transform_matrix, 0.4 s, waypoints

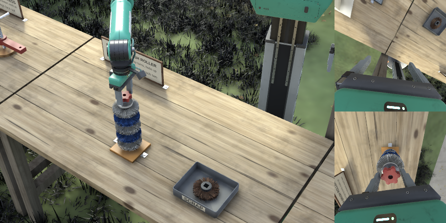R 582 -493 278, 0 0 -100, 99 -14 0, 60. L 475 249 486, 0 0 -100, 0 -100 0, 110. Camera 1862 149 1518, -69 -26 -68, -32 95 -3
right matrix: 0.138 0.990 0.002 0.582 0.990 -0.138 -0.004 -0.493 -0.003 0.002 -1.000 0.278; gripper: 0.060
left matrix: 1.000 0.000 -0.002 0.475 0.000 -1.000 0.001 0.249 -0.002 -0.001 -1.000 0.486; gripper: 0.110

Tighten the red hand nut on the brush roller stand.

right matrix: -0.700 0.714 0.003 0.582 0.714 0.700 0.000 -0.494 -0.002 0.002 -1.000 0.279
left matrix: 1.000 0.000 -0.001 0.475 0.000 -1.000 0.000 0.249 -0.001 0.000 -1.000 0.486
